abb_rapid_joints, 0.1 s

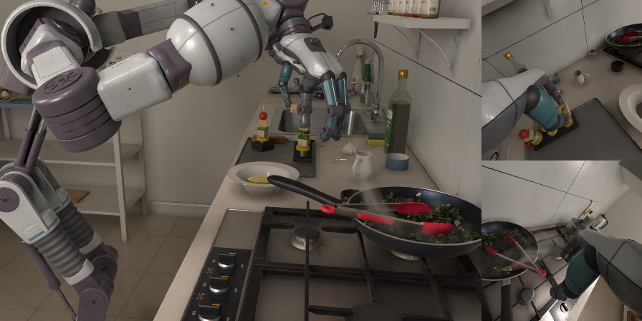R joints 75 74 -31 102 43 -115 80, 627 -655 270, -3 -2 -100, 25 -97 1, 76, tips 21 10 153, 30 106 155, 5 106 155. L joints 127 30 -106 103 75 -50 63, 743 -71 193, -7 -16 -98, -93 37 1, 11, tips 21 -36 153, 23 -80 154, 9 -55 79. Torso joints 490. Base. Camera 355 -1470 480, 14 94 -32, 99 -15 0
T_ROB_R: MoveAbsJ [74.9,73.7,-31.5,102.2,43.3,-115.2,79.6], vmax, fine, tool0;
T_ROB_R: g_MoveTo 76.3;
T_ROB_R: Set_thumb [21.5,9.6,153.3];
T_ROB_R: Set_index [29.6,106.1,154.7];
T_ROB_R: Set_middle [5.3,106.5,154.5];
T_ROB_L: MoveAbsJ [126.7,30.3,-105.6,102.6,74.5,-50.1,62.8], vmax, fine, tool0;
T_ROB_L: g_MoveTo 11.2;
T_ROB_L: Set_thumb [21.4,-36.1,152.7];
T_ROB_L: Set_index [23.1,-80.3,154.4];
T_ROB_L: Set_middle [8.6,-55.1,78.6];
Set_torso [489.5];
Set_base [0.0,0.0,0.0];

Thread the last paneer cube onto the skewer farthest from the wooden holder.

T_ROB_R: g_MoveTo 76.5;
T_ROB_R: Set_thumb [21.5,9.7,153.3];
T_ROB_R: Set_index [29.9,106.7,154.7];
T_ROB_R: Set_middle [5.4,105.7,154.7];
T_ROB_L: MoveAbsJ [126.4,30.4,-104.7,98.8,77.3,-49.4,57.5], vmax, fine, tool0;
T_ROB_L: g_MoveTo 0.0;
T_ROB_L: Set_thumb [22.3,-43.2,151.1];
T_ROB_L: Set_index [24.1,-72.8,152.7];
T_ROB_L: Set_middle [8.7,-55.1,78.5];
Set_base [0.2,0.0,0.0];
